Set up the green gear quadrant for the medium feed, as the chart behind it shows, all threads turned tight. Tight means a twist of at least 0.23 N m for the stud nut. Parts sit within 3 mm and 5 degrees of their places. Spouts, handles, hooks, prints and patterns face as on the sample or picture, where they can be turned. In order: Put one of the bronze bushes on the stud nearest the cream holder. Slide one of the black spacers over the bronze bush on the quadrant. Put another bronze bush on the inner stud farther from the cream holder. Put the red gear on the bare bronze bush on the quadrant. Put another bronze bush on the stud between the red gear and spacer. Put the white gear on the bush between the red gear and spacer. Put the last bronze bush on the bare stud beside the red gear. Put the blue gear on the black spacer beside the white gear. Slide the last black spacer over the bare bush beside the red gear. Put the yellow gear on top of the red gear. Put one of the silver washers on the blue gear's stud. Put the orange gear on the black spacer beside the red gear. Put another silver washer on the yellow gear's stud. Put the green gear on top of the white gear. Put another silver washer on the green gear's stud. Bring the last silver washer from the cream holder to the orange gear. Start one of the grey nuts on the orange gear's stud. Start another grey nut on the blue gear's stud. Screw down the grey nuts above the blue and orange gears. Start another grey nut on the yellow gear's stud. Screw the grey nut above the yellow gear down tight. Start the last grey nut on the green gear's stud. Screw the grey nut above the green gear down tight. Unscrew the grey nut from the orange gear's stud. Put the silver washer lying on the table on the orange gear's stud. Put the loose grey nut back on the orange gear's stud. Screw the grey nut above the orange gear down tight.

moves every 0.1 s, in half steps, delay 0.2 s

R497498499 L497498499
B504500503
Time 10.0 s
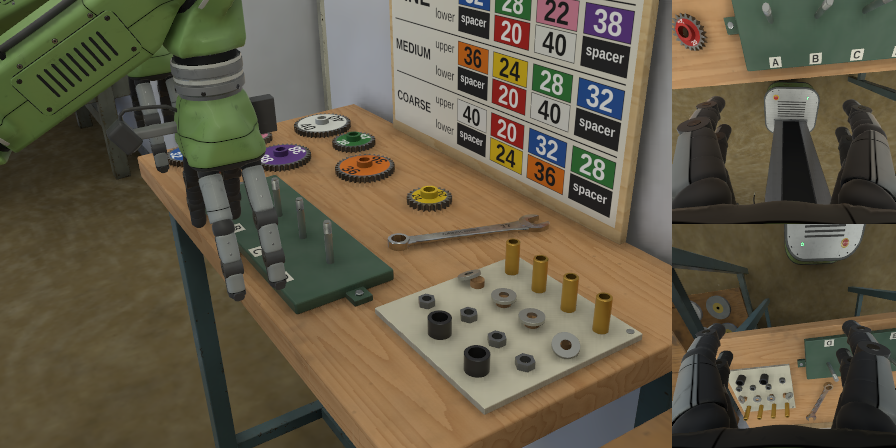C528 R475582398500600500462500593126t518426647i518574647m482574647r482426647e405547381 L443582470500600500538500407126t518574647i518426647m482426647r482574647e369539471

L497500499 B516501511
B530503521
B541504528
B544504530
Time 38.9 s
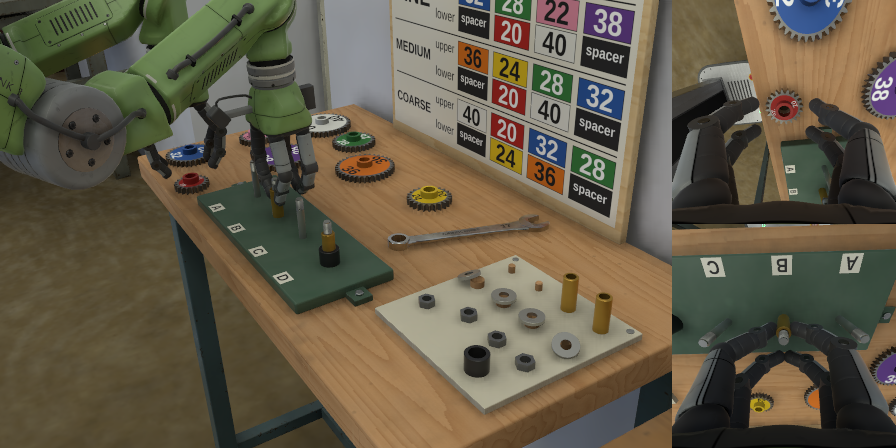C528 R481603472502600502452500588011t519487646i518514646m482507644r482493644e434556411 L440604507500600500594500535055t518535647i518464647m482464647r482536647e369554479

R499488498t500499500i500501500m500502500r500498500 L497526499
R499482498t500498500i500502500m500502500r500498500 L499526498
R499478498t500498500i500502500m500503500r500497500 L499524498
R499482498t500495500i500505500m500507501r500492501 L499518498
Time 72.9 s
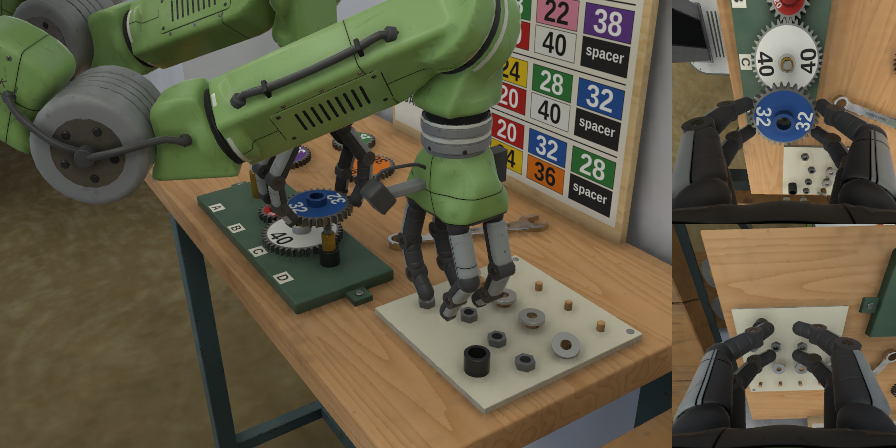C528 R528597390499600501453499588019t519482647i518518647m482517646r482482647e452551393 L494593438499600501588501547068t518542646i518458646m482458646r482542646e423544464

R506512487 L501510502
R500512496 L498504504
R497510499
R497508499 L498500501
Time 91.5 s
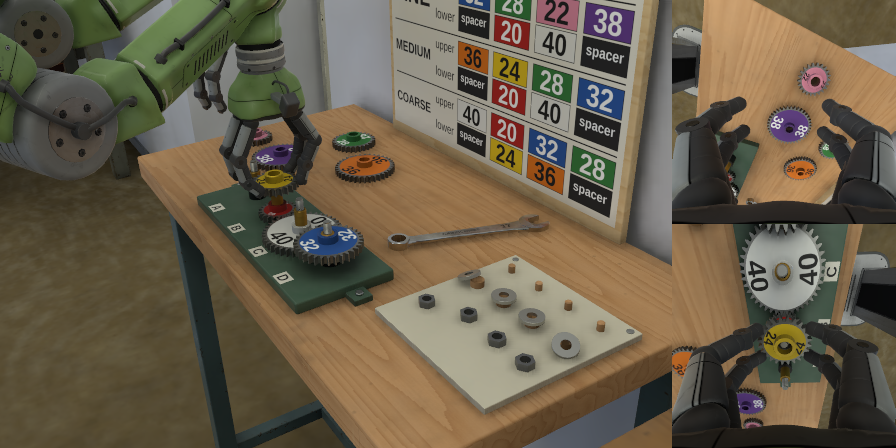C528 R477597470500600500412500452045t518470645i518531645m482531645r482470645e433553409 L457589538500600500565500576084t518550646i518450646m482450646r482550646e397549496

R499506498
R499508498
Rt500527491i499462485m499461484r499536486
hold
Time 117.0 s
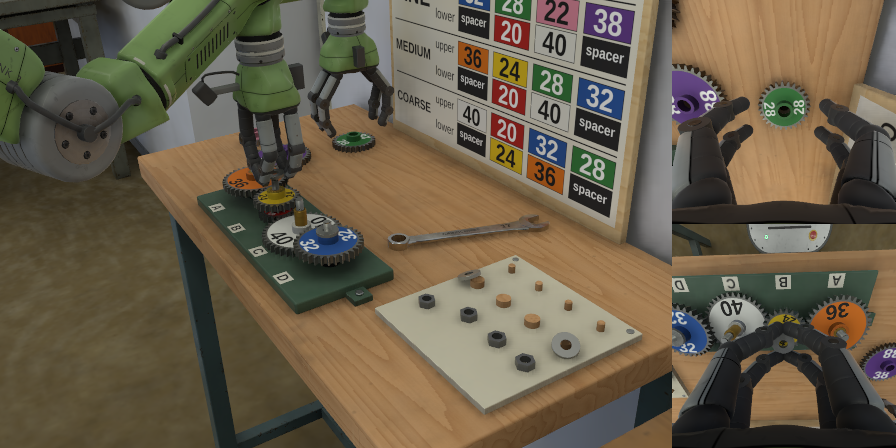C528 R478595470500600500453500588000t519493646i518505647m482506646r482493646e434554410 L504605540500600500592500539077t518547646i518454646m482454647r482547646e435534508

R496508498 L497524499
R499506498 L499524498
R499506498 L498524497
R499504498 L499516498
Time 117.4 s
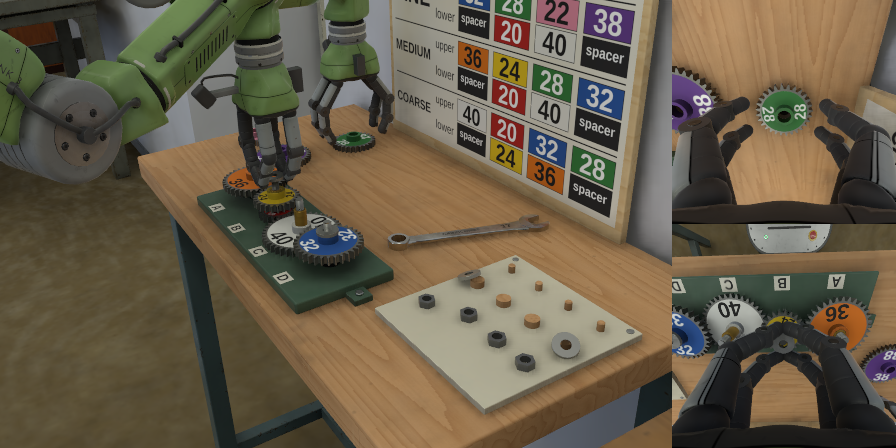C528 R477596470500600500453500588000t519493646i518505647m482506646r482493646e433555410 L504610540500600500592501539077t518547646i518454646m482454647r482547646e435533509

L496512498
R499500498
L496506498
hold
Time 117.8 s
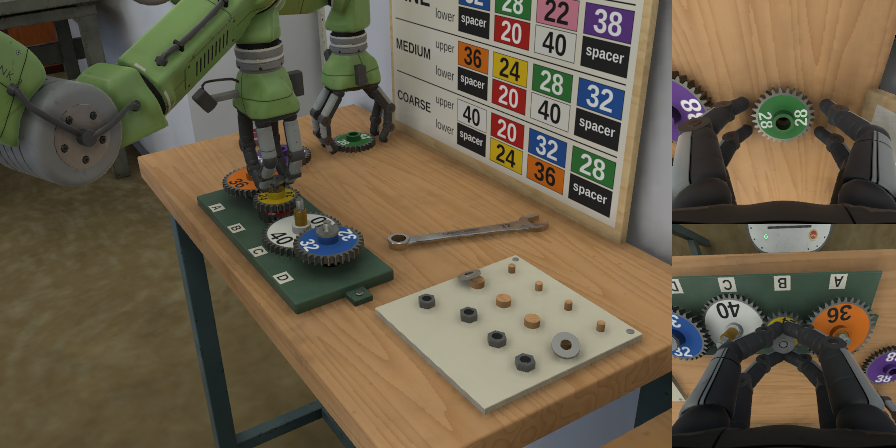C528 R477597470500600500453500588000t519493646i518505647m482506646r482493646e433555410 L505612540500600500592500539078t518547646i518453646m482453646r482546646e436532509

R499500498
Lt500497500i500503500m500503500r500497500
R499502498 L495506499t500491500i500509500m500509500r500491500
R499504498 Lt500488500i500513500m500513500r500487500
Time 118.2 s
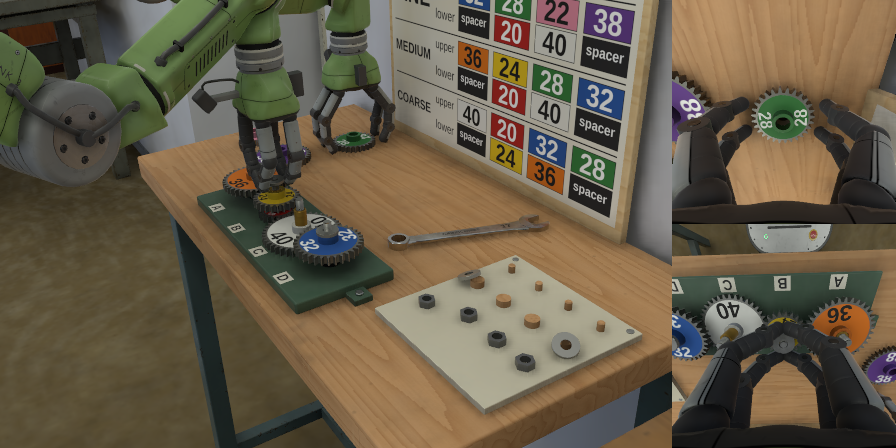C528 R477597470500600500453500588000t519493646i518505647m482506646r482493646e433555410 L505612540500600500592500539078t518547646i518453646m482453646r482546646e436532509

R499508498 Lt500488500
R499508498i500489496m500492497 Lt500495500i500506500m500511500r500495500
R499508498i500488495m500491496 Lt500500499i500501500m500501500r500499500
R497506499 Lt500488498i500518498m500518498r500483498
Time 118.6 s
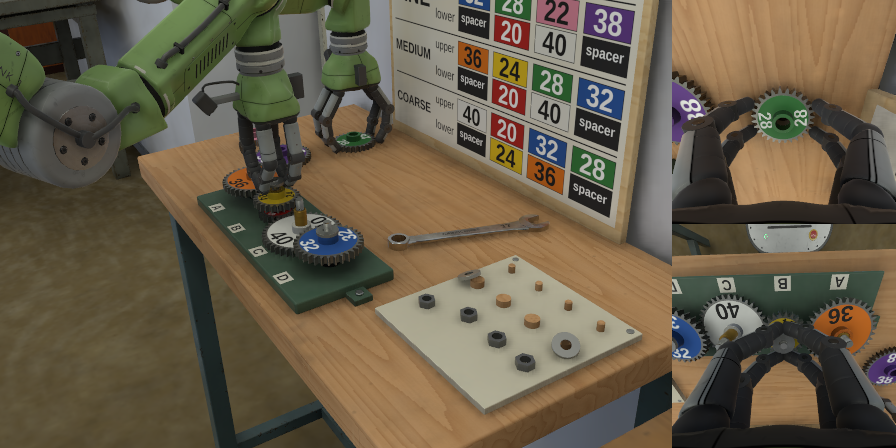C528 R477599470500600500453500588000t519493646i518505647m482506646r482493646e433555410 L505612540500600500592500539061t519537647i518460646m482460646r482538646e436532509

Ri500489495m500492497r500509497 Lt500476494i500534492m500534492r500467491
Ri500488494m500491496r500510496 Lt500468490i500545484m500545484r500456484
hold
Lt500471491i500542486m500542486r500460486
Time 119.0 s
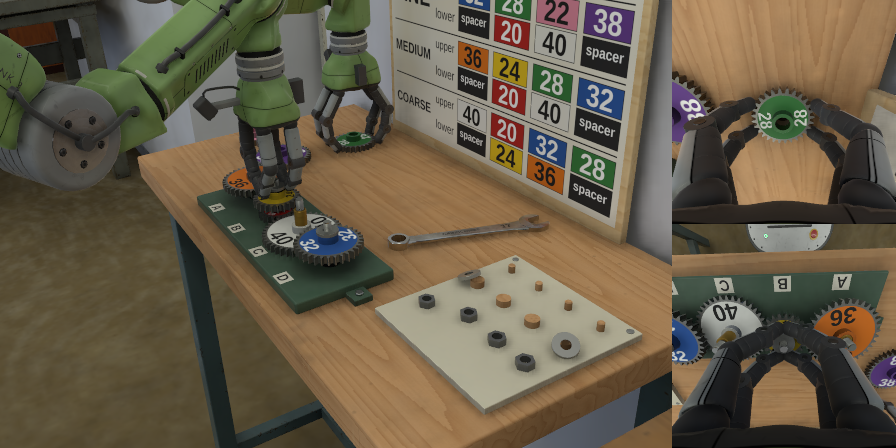C528 R477600470500600500453500588000t519493646i518505647m482506646r482493646e433556409 L505612540500600500592500539058t519535646i518462646m482462646r482535646e436532509

Lt500473492i500541487m500540487r500462487
Li500539487r500463487
R499500498i500489495 Lt500474492i500538488m500538488r500464488
Rt500503498i500494496m500496497r500505497
Rt500495500i500504499m500504500r500496500 Lt500475493i500538489m500537489
R499496498t500490500i500511499m500510500r500490500
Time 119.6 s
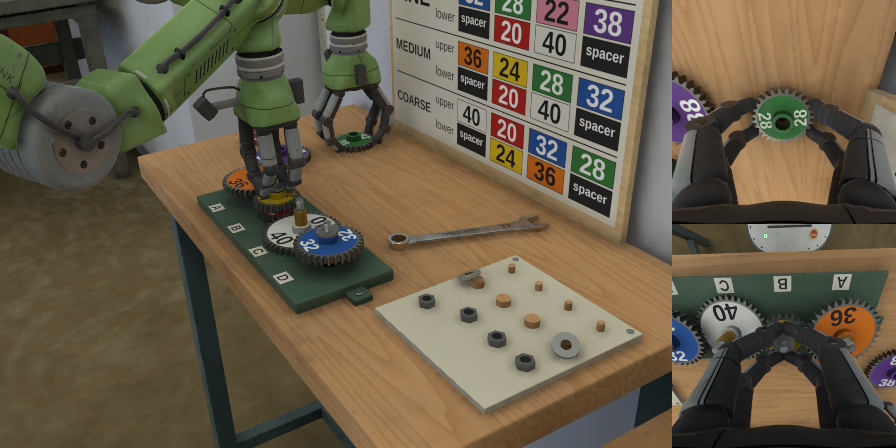C528 R477600470500600500453500588000t519493646i518505647m482506646r482493646e433556409 L505612540500600500592500539057t519535646i518462646m482462646r482535646e436532509

R499492498i500512500m500511501r500490501
R498476501i500511501m500510501r500490501
R498462501i500505500m500505500r500496500
R500462500i500501500m500501500r500499500
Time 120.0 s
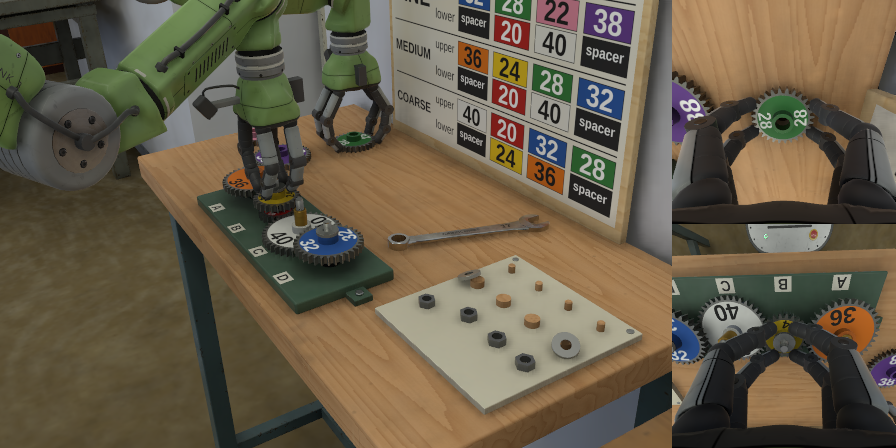C528 R477598470500600500453500588016t519484646i518516646m482516647r482484647e433555410 L505612540500600500592500539057t519535646i518462646m482462646r482535646e436532509

R499472498
R500484500
hold
hold
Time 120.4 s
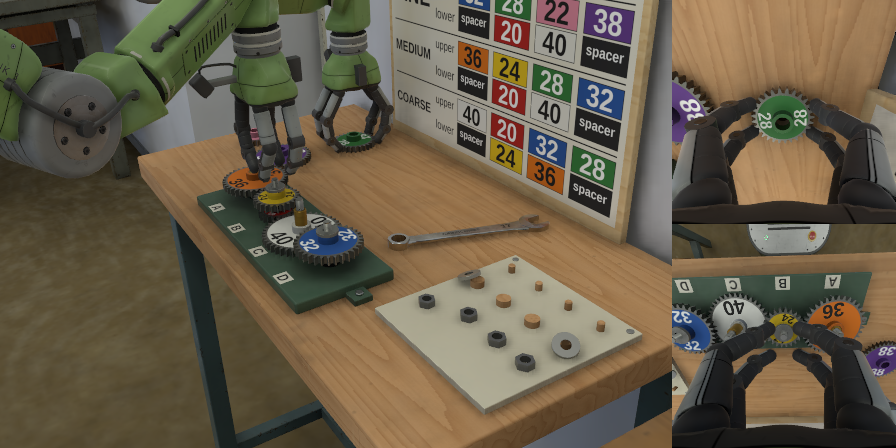C528 R477592470500600500452500588018t519483646i518517646m482518646r482483647e434553410 L505612540500600500592500539057t519535646i518462646m482462646r482535646e436532509

hold
Rt500497501i500502501m500502501r500498501
Rt500483505i500516504m500516504r500484504
Rt500467505i500536505m500536505r500464505
Rt500452501i500546501m500546501r500451500
Rt500459496i500543496m500543496r500457496
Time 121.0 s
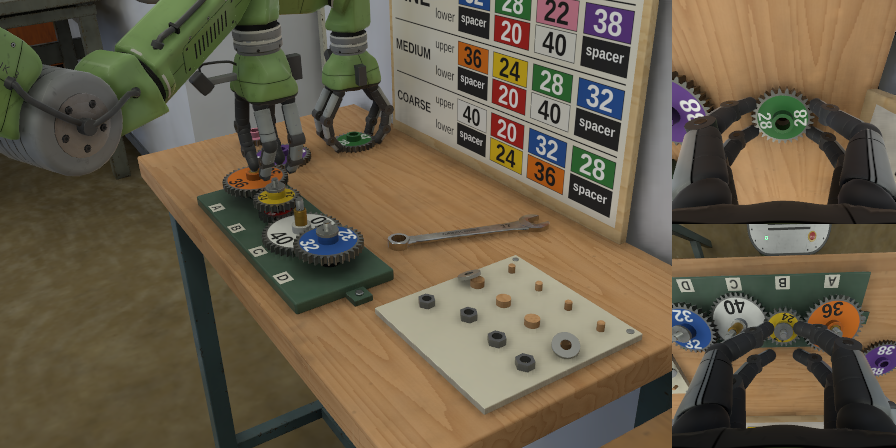C528 R477592470500600500453500588034t519474649i518525649m482525649r482475649e434552411 L505612540500600500592500539057t519535646i518462646m482462646r482535646e436532509

hold
Rt500489496
hold
hold
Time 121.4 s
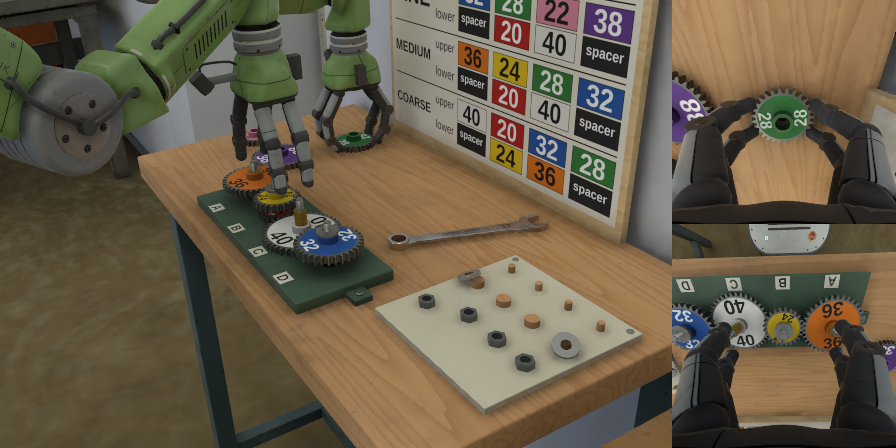C528 R477592470500600500453500588126t519428647i518571647m482571648r482428648e434552411 L505612540500600500592500539057t519535646i518462646m482462646r482535646e436532509

hold
R501498495t500511500i500495500m500495500r500505500
R507498489502496499500t500514500i500489500m500490500r500510500 L495502499
R522498475502490496500i500488500m500489500r500511500 L493494497
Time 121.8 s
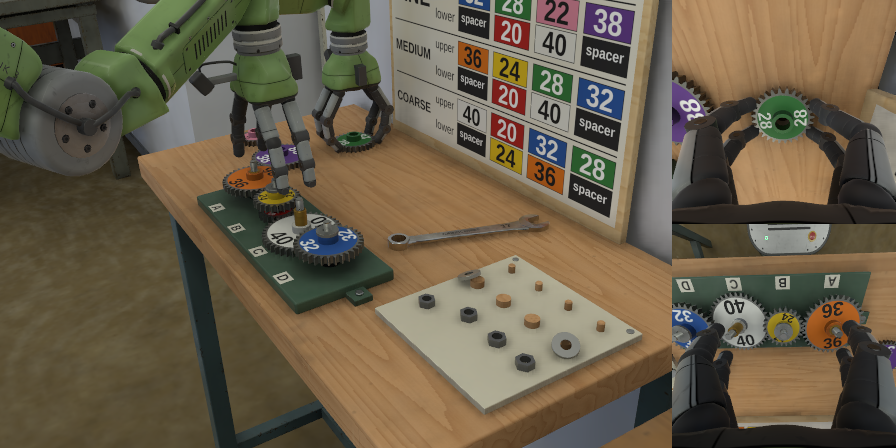C528 R477592470500600500453500588126t519426646i518574647m482574647r482426647e434552410 L505612540500600500592500539057t519535646i518462646m482462646r482535646e436532509

R541498459502484496500t500508500i500489500m500489500r500510500 L494486494
R562494440503478493500t500505500i500489499m500489499r500510499 L494472483
R575494423505472492500t500505500i500489499m500489499r500510499 L493458465502498499500
R583494413508468490500t500505500i500488500m500489500r500511500 L484452430502496499500
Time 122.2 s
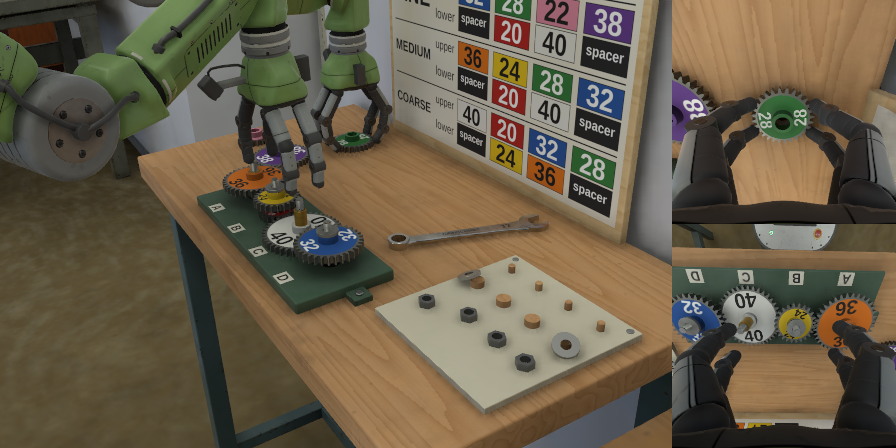C528 R484592464502600502446500584103t519441647i518560647m482560647r482439647e434553407 L504611540500600500592501539057t519535646i518462646m482462646r482535646e434534508

R586496409508468490500t500506500i500487497m500488498r500512499 L478452397500494500500
R587496408508468490500t500507500i500487493m500487494r500512495 L471454370498490501500
R588498410507468491500t500507500i500487488m500487490r500512491 L471456359498490501500i500537489r500465489
R591500411508466490500t500508499i500488487m500487486r500513485 L471458354498490501500
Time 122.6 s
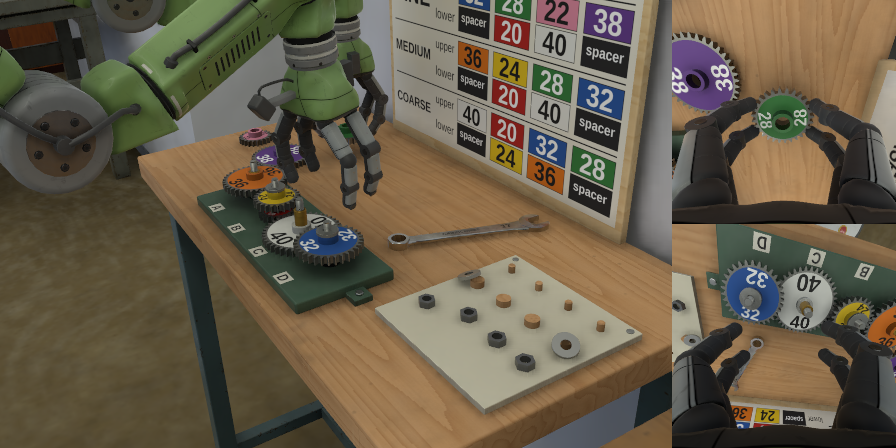C528 R501591447506599508428499570081t519448647i518545645m482546646r482453646e435553402 L501602524501600500591499542057t519535646i518462646m482462646r482535646e426543497

R589504412508466490500t500508495i500489490m500489489r500512488 L471458354498490501500
R589510412509468492500t500509492i500491496m500490494r500511493 L470462352498490501500
R589516412508468493500t500509489i500497499m500497498r500503498 L470470352499490503500
R589520412509468492500t500512489i500497500m500497500r500504500 L468480354499490503500
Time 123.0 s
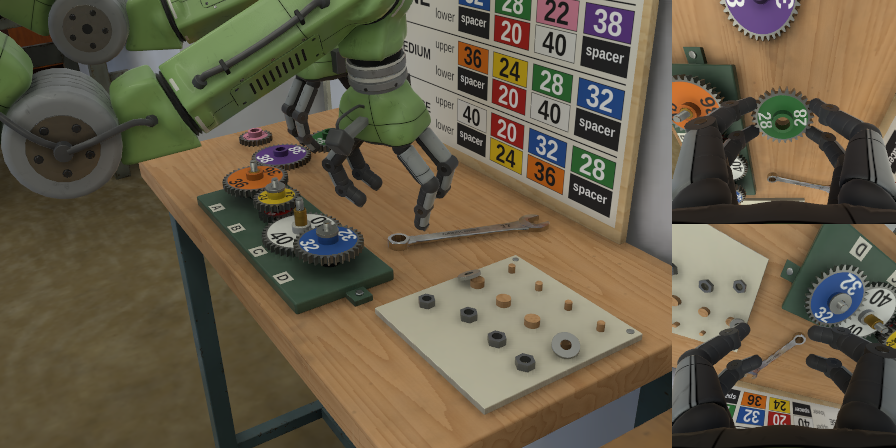C528 R519591429508598516414499551055t519458644i518529631m482530632r482469632e444552399 L495594495501600500588499548057t519535646i518462646m482462646r482535646e418547485

R589522412510468494500t500510492 L470490357498490501500
R589522412510468494500t500508495 L472500372498490501500
R585520416509468495500t500497502i500496498m500495498r500505498 L477508395498492501500
R572522429507474496500t500502500i500500499m500499500r500500499 L483520433
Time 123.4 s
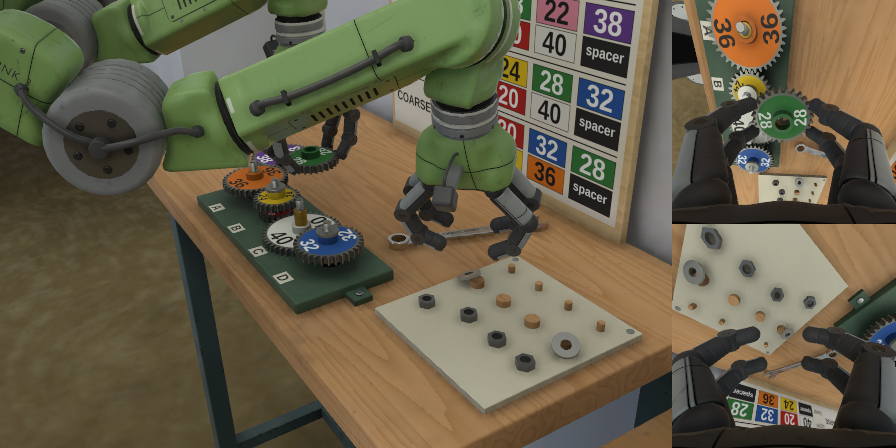C528 R538596410507596526404499530039t519471632i518526631m482526631r482474631e459548393 L489591466501600501584499554057t519535646i518462646m482462646r482535646e414549475

R558520444505480497500t500502499 L490526464
R536520467503486498500i500502501 L493522488
R519518484503492498500i500501501m500501500 L496512498
R502520496 L497504502
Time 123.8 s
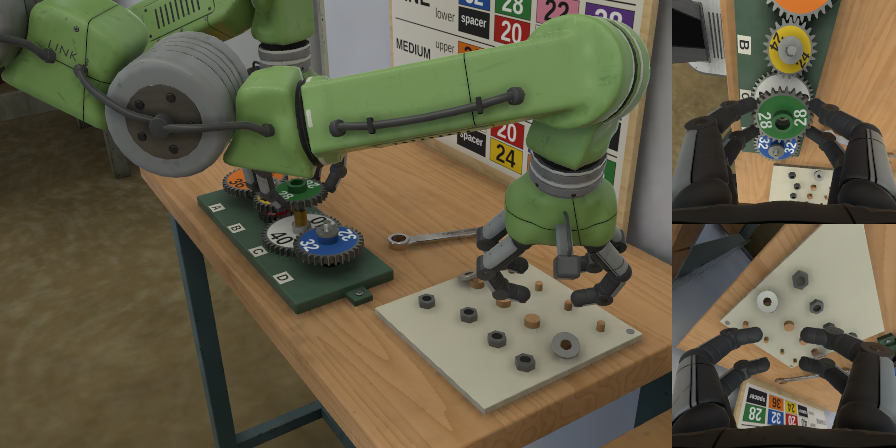C528 R552601396503595532401499512035t519473631i518525630m482525631r482475630e474541387 L486596453500600500582500557057t519535646i518462646m482462646r482535646e413551472

R499518498499500498500 L496502500
R497512499
R498506501 L498500501
hold
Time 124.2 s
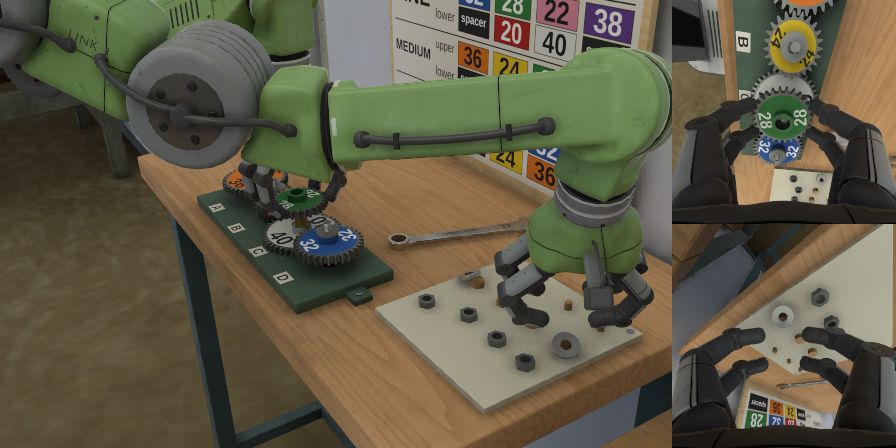C528 R553605395503594533400500510035t519474630i518526631m482525631r482474630e475541386 L486597453500600500582500557057t519535646i518462646m482462646r482535646e413551472

hold
hold
hold
hold
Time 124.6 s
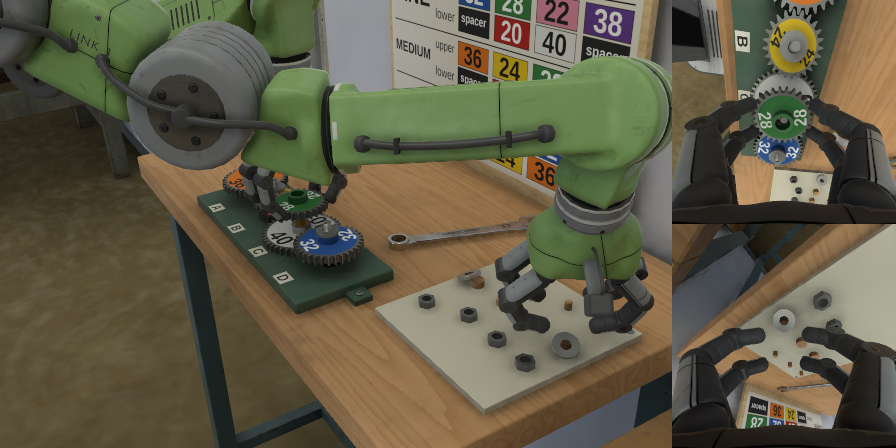C528 R553606395503595533400500510035t519474630i518526631m482525631r482474630e475541386 L486597454500600500582500557057t519535646i518462646m482462646r482535646e413551472

R496498500
hold
L497496502
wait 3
R497502502502494499500 L498498501
R495506503502490499500
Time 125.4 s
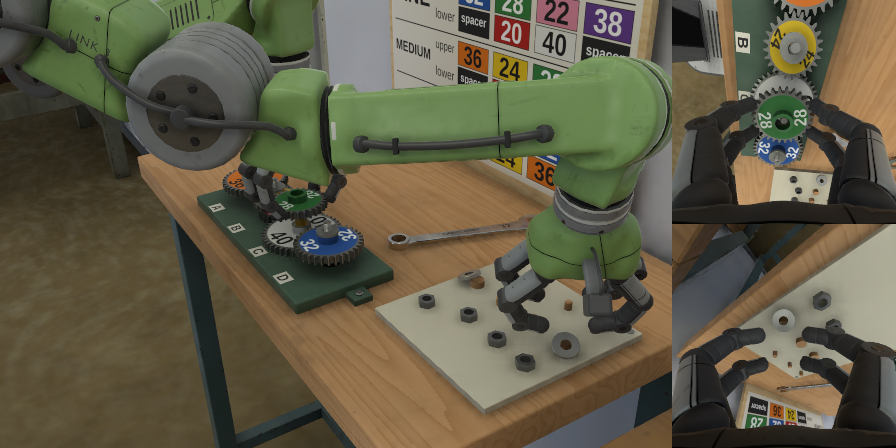C528 R553606395503595533400500510035t519474630i518526631m482525631r482474630e475541386 L486597454500600500582500557057t519535646i518462646m482462646r482535646e413551472

R495514503502490499500 L499500503
R497518502502492499500 L498502501
R497520502 L498506501
R498516501 L497508499
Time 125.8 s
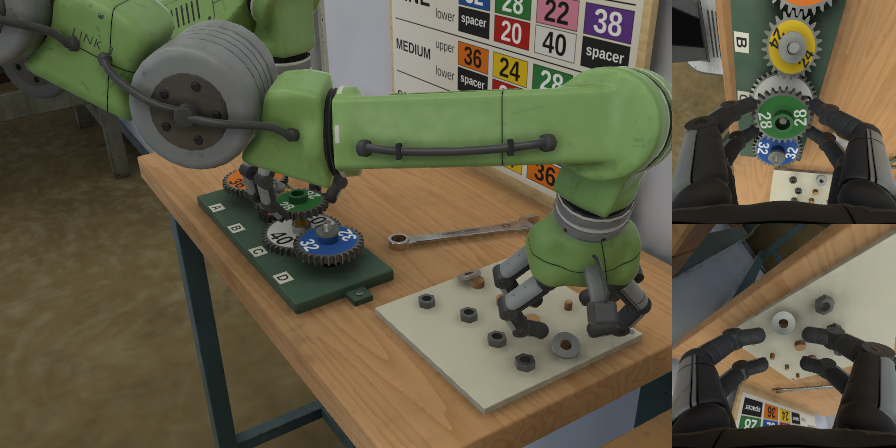C528 R553609396501594534400500503035t519474630i518526631m482525631r482474630e476541386 L486598454500600500582500557057t519535646i518462646m482462646r482535646e413551472

R497512502
R497508502e504504500
Re504506500
R496500500500500500500
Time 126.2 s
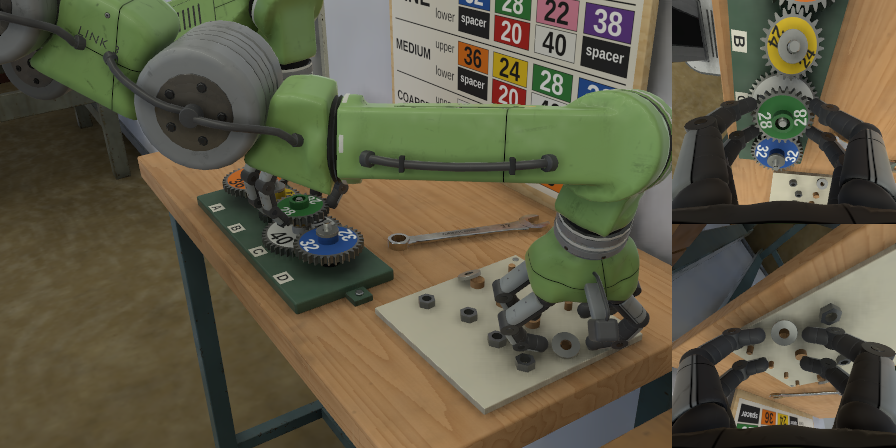C528 R553612396501594534400500503035t519474630i518526631m482525631r482474630e476541386 L486599454500600500582500557057t519535646i518462646m482462646r482535646e413552472

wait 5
R497496502
hold
hold
hold
Rt500505500i500495500m500495500r500504500
R497498502
Ri500495500m500495500r500504501 Lt499476494i501537489m501537489r501465489
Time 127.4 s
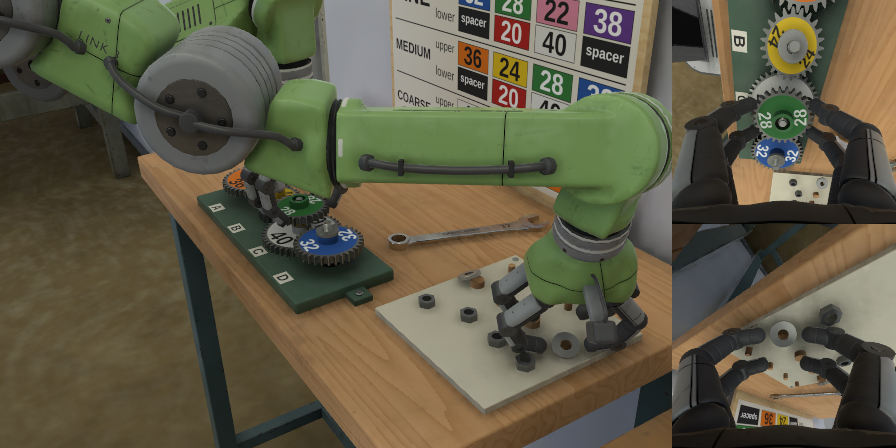C528 R553612396501594534400500503035t519474630i518526631m482525631r482474630e476542386 L486599454500600500582500557057t519535646i518462646m482462646r482535646e413552472

Rt500502500i500495500m500495500r500504500 Li501537489m501537489r501465489
Rt500502500i500495500m500495500r500505500 Li501537489m501537489r501465489
Rt500497500i500495500m500495500r500505500 Li501537489m501537489r501465489
Ri500500499m500495500r500505500 Li501536489m501536489r501465489
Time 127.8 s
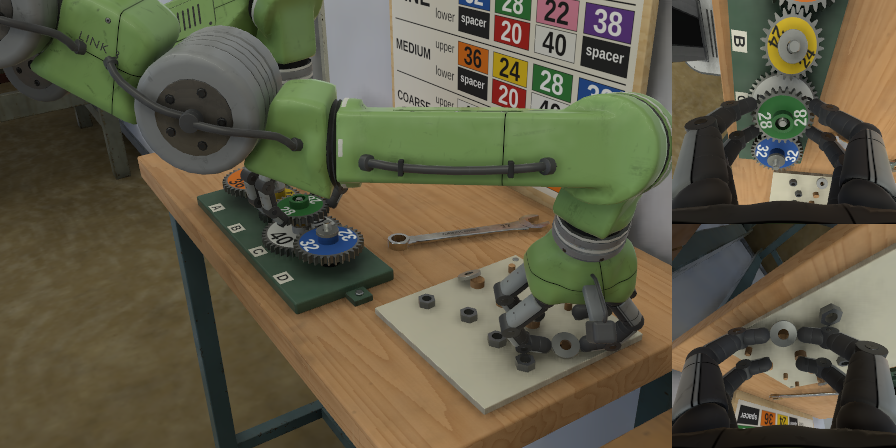C528 R553612396501594534400500503025t519479630i518520631m482519631r482479631e476542386 L486599454500600500582500557057t518535646i518462646m482462646r482535646e413552472

Ri500501499m500495500r500505500
Rm500495500r500505500
Rm500495500r500505500
Rm500495500r500505500
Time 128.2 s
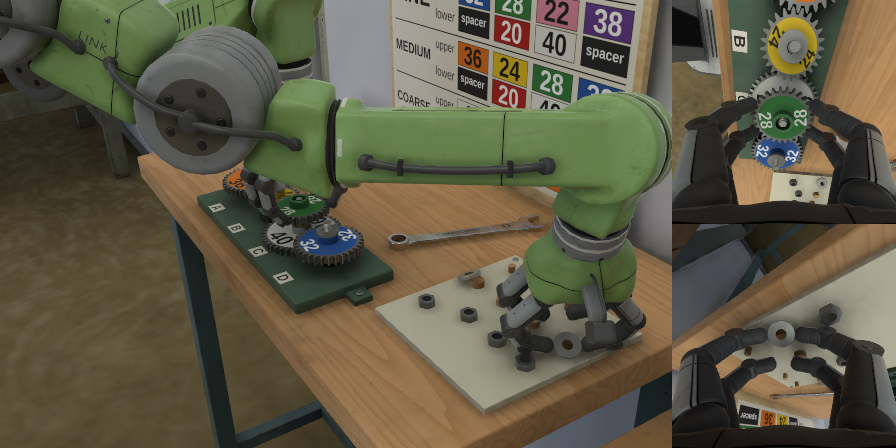C528 R553612396501594534400500503027t519476630i518519630m482513631r482485630e476542386 L486599454500600500582500557057t518535646i518462646m482462646r482535646e413552472

Rm500495500r500505500
Rm500495500r500505500
Rm500495500r500505500
Rm500497500r500505500
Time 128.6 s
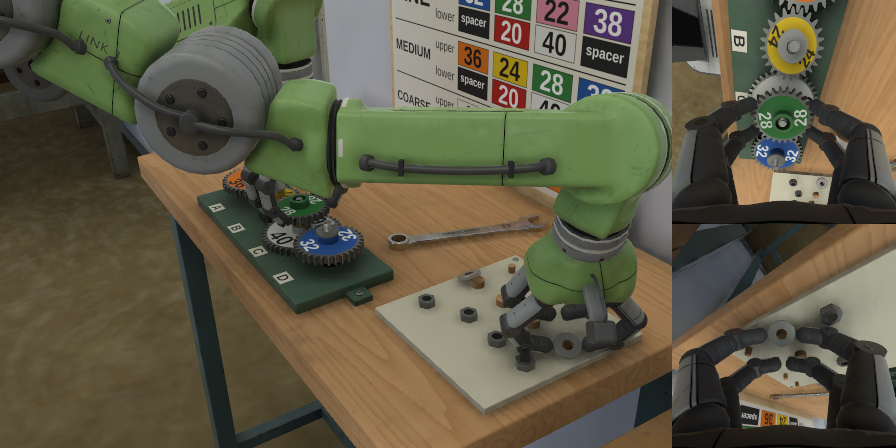C528 R553612396501594534400500503028t519476630i518520630m482508631r482490631e476542386 L486599454500600500582500557057t518535646i518462646m482462646r482535646e413552472

Rt500507499i500496499m500497498r500503498
Rt500506500i500498500m500498499r500503499
Rt500509500i500495500
Rt500503499i500498499m500497498r500503498
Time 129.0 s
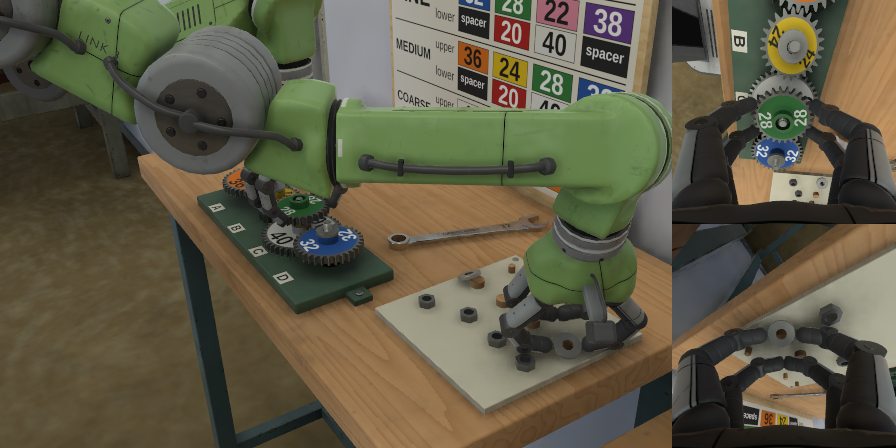C528 R553612396501594534400500503024t519479630i518519630m482506631r482493631e476542386 L486599454500600500582500557057t518535646i518462646m482462646r482535646e413552472

Rt500504498i500494497m500494496r500506496
Ri500493496 L497498502
L497502502
Rm500494497 L497508502
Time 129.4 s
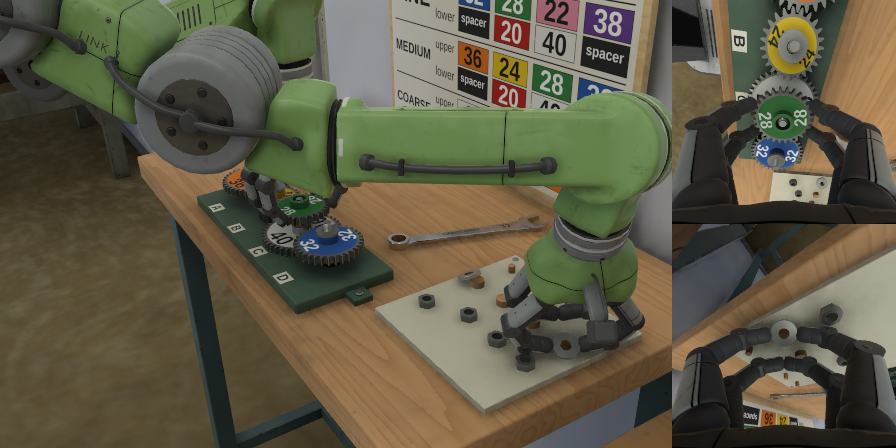C528 R553612396501594534400500503022t519481631i518519631m482506631r482493630e476542386 L486599454500600500582500557057t518535646i518462646m482462646r482535646e413552472

L497510499
L497510499
Rt500504498i500495498 L498510501
L497510502
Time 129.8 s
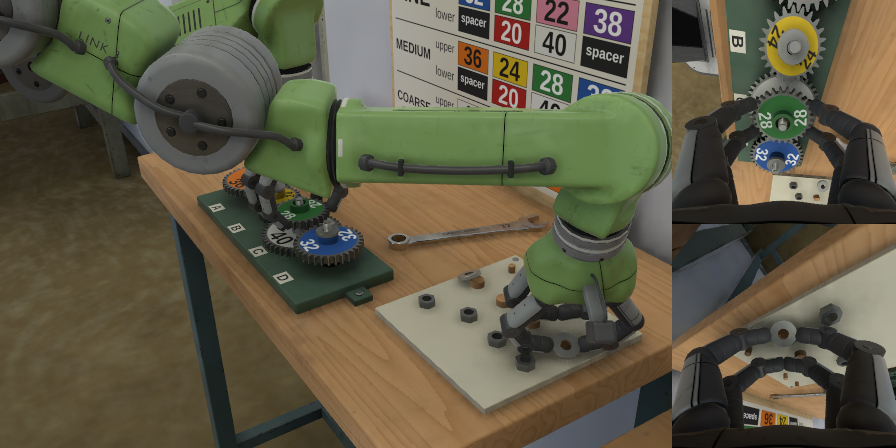C528 R553612396501594534400500503022t519481631i518519630m482505630r482494630e476542386 L486601454500600500582500557057t518535646i518462646m482462646r482535646e412553472

hold
hold
R495492503500502500500 L498500501t500481496i500528493m500528493r500473493
R491486508498504501500 Lt500494499i500510499m500510499r500490499
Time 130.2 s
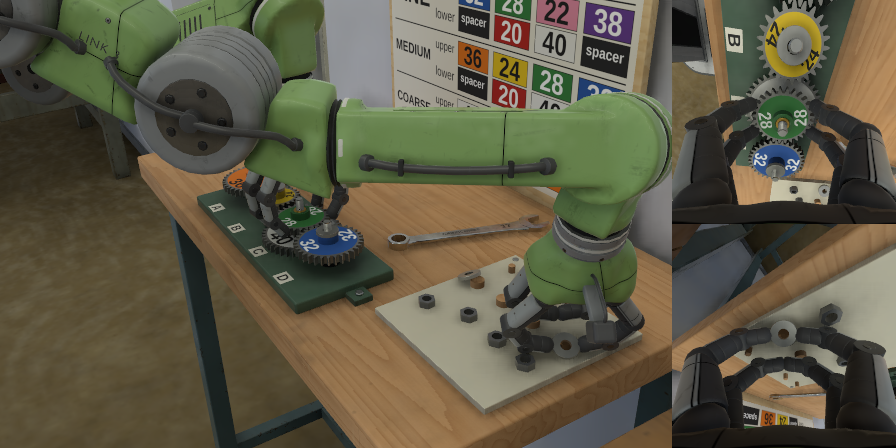C528 R553612396501594534400500503022t519481630i518519630m482505630r482494630e476542386 L486603454500600500582500557057t518535646i518462646m482462646r482535646e412553472

R476470522494510501500 Lt500501500i500499500m500499500r500501500
R457454537488518500500 L496498500t500501500i500499500r500501500
R430442563484530500500 L495488503t500502500i500499500m500498500r500501500
R411436581480540505500 L492476507t500502500i500498500m500498500r500501500
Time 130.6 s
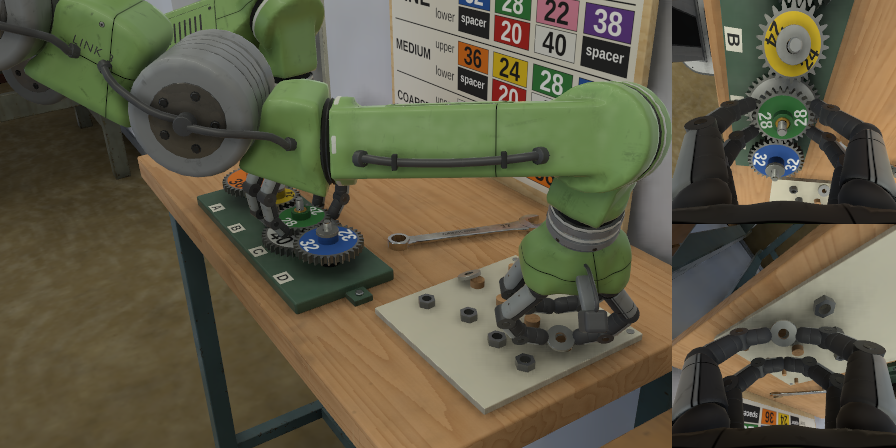C528 R550608399502595532400499508022t519481630i518519630m482505630r482494630e470546389 L487603454500600500582500557060t518537646i518461646m482461646r482537646e412553472

R398446594477546509500 L490456522500498500500t500506500i500495500m500495500r500506500
R396460599476546510500 L482444541500496500500t500506500r500507500
R396480599477548512500 L476440568500494500500i500497500m500497500
R398492598478548513500 L467450592500492500500
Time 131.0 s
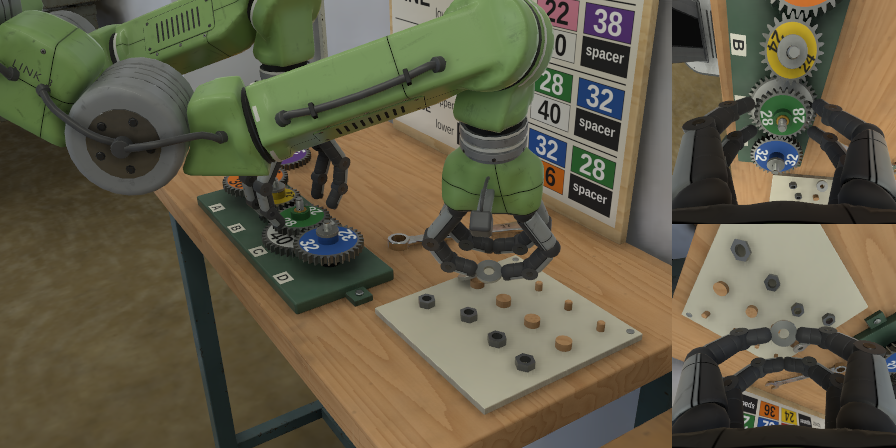C528 R533598415506598516407500535022t519481630i518519630m482505630r482494630e452551398 L485597457500600500582500557067t518541647i518458646m482457646r482540646e411552474

R397498597480548517500e479504520 L461470610500490500500e462482537
R398498598481548519500 L456484617501490502500
R398500598482548520500 L455494620501490502500
R399506593485546521500 L455500620501488502500
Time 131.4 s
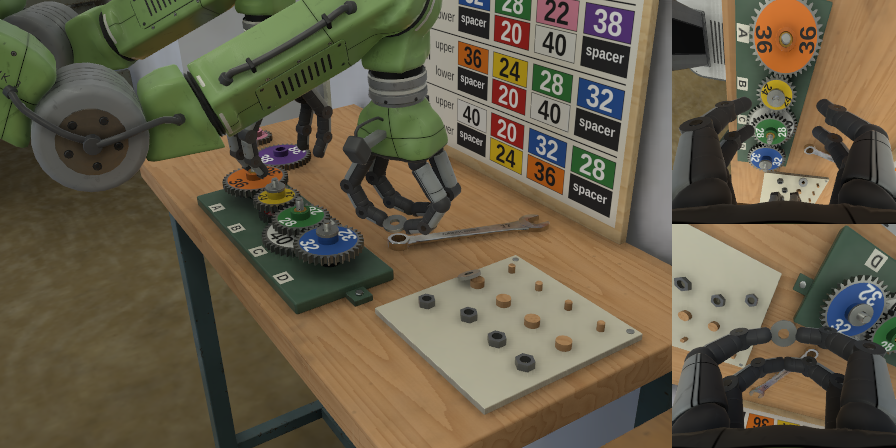C528 R512596434499600500424500564022t519481630i518519630m482505630r482494630e444552405 L479588476501600499578500562072t518544646i518456646m482456646r482544646e404549481

R415506579488540519500 L455502620503488501500
R433506563490532515500 L455502620503490501500
R458508539495520510500 L454502618503490501500
R476508519499510505500 L456502617501488502500
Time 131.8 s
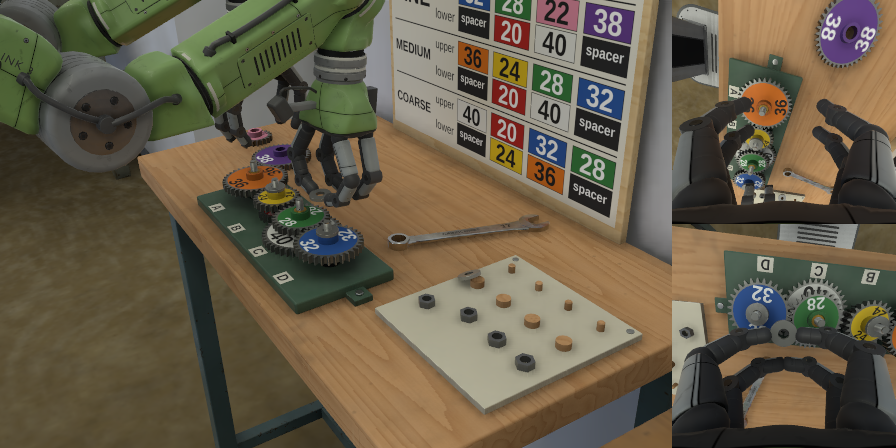C528 R494597451486599491446500584022t519481630i518519630m482505630r482494630e443550411 L470588500500600500573500568072t518544646i518456646m482456646r482544646e398549487

R491506505 L457502615501488502500
R497502502501502502500 L459502611503490501500
R499502498 L466502595503492501500
L473502572502494499500
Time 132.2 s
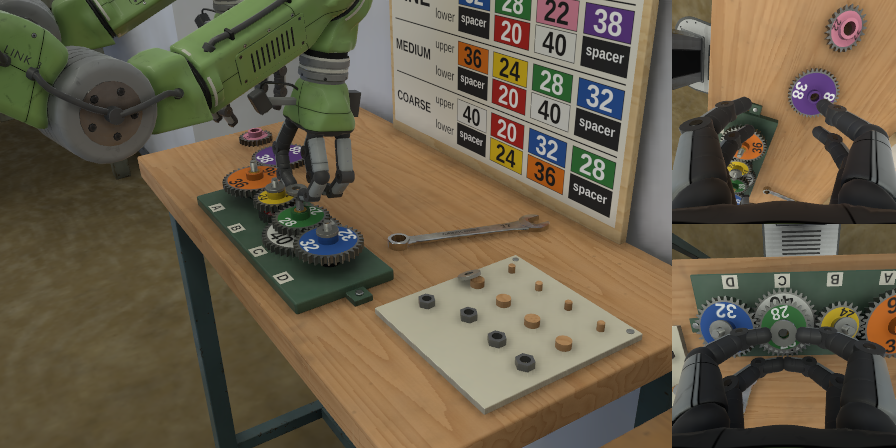C528 R490598456482598491452499588022t519481630i518519630m482505630r482494630e443550412 L462589524500600499568501573072t518544646i518456646m482456646r482544646e396548492

R499502498 L485498544502496499500
L491500520
L496500505
hold
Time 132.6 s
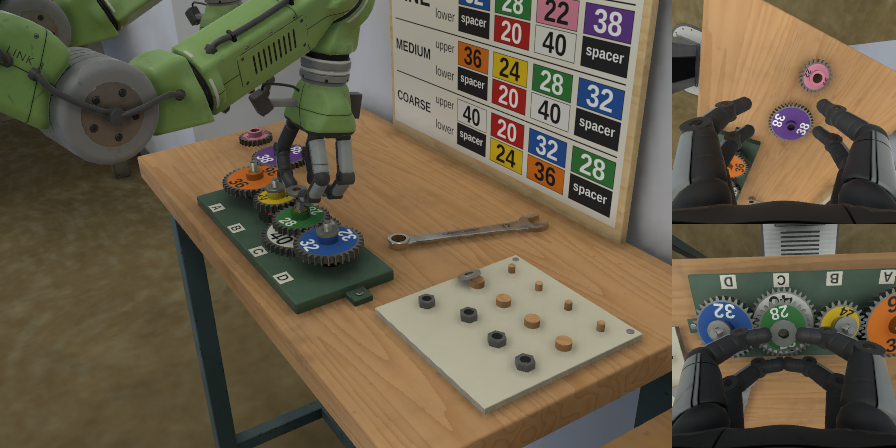C528 R490599456481598491453499588022t519481630i518519630m482505630r482494630e443551412 L458589538500600499565500576072t518544646i518456646m482456646r482544646e396548496

hold
R499500498
hold
L501498497
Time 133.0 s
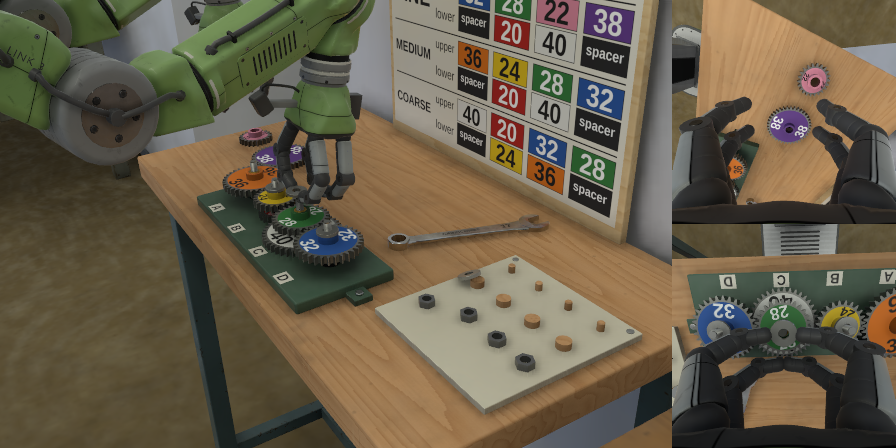C528 R490599456481598491453499588022t519481630i518519630m482505630r482494630e443551412 L457589538500600500565500576072t518544646i518456646m482456646r482544646e396548496

hold
hold
hold
R499502498502500522500
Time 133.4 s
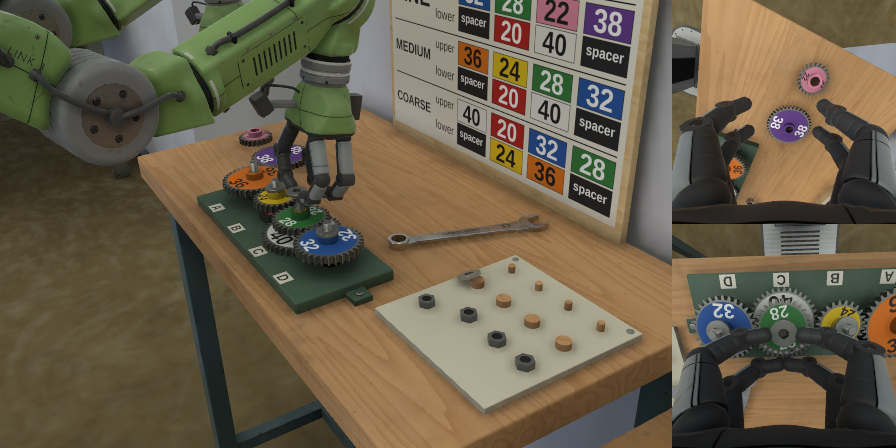C528 R490599456481598491453499588022t519481630i518519630m482505630r482494630e443551412 L458589538500600500565500576072t518544646i518456646m482456646r482544646e396548496

R499506498502500546500
R501506497503500556500
R500504496503500545500
R498502497503500524500
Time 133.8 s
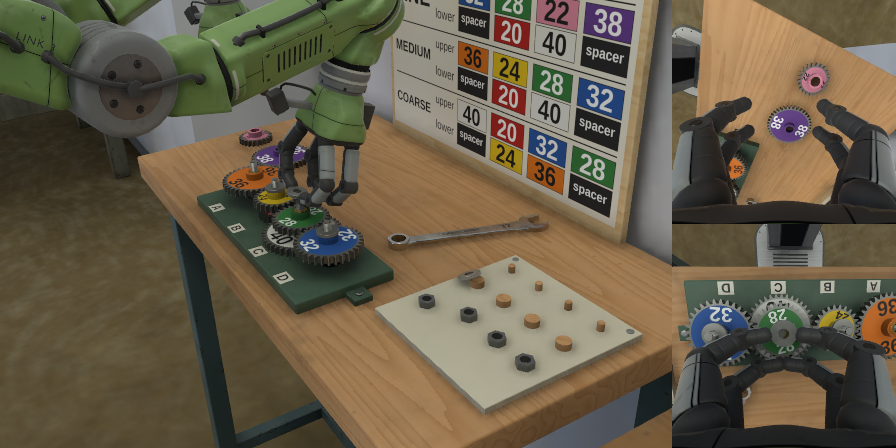C528 R489600456457590492454486588022t519481630i518519630m482505630r482494630e453541416 L457589538500600500565500576072t518544646i518456646m482456646r482544646e396548496

Re512488504
R493504497
R493506497e501496502 Le503500501
R496508498e501498502
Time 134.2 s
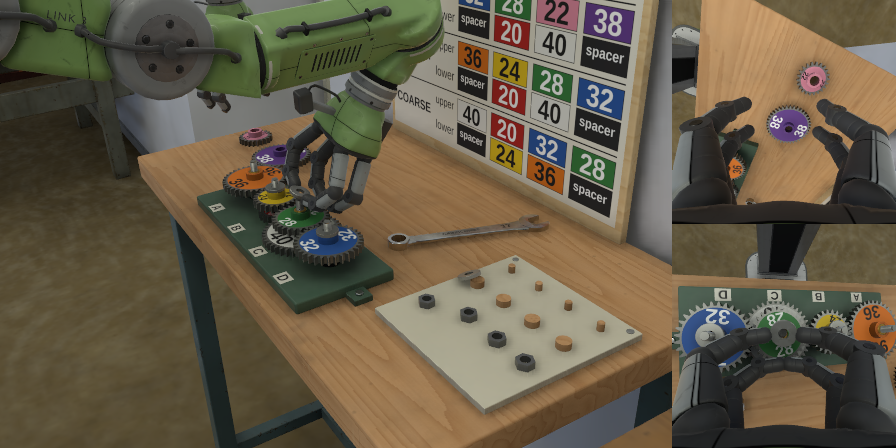C528 R489600456448585493456480588022t519481630i518519630m482505630r482494630e457537417 L458589538500600500565500576072t518544646i518456646m482456646r482544646e396548496

R500506500e504498502
Re504498502 Le503502501
hold
hold
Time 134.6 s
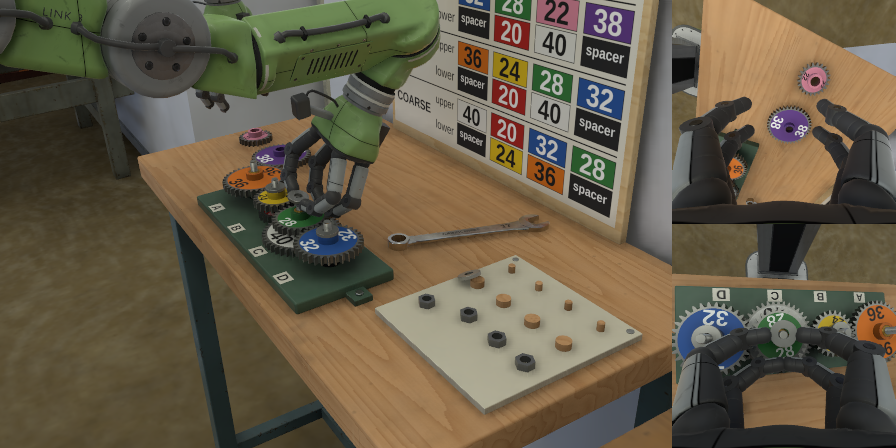C528 R489602455448585493456480588022t519481630i518519630m482505630r482494630e457537418 L458589538500600500565500576072t518544646i518456646m482456646r482544646e396548496

Ri501495499
hold
hold
hold
